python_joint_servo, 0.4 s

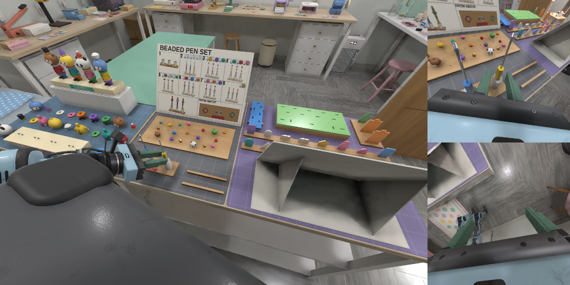R joints 25 116 19 103 119 -99 20, 390 -467 352, 0 0 -100, 0 -100 0, 110. L joints 133 111 -143 136 10 -10 51, 387 357 69, 80 -38 -47, -42 -91 1, 30. Torso joints 402. Base. Head 30 48. Camera 184 39 515, 58 33 -74, 50 -87 0
right.servo_j([0.438, 2.024, 0.335, 1.797, 2.085, -1.729, 0.353])
right.gripper.move(0.110)
left.servo_j([2.313, 1.933, -2.490, 2.366, 0.183, -0.181, 0.884])
left.gripper.move(0.030)
torso.move(0.402)
base.move(0.000, 0.000, 0.000)
head.move(0.521, 0.839)

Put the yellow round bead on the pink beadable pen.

right.servo_j([0.439, 2.024, 0.335, 1.796, 2.086, -1.730, 0.353])
left.servo_j([1.965, 1.874, -2.103, 2.426, 0.426, -0.270, 0.780])
head.move(0.519, 0.839)
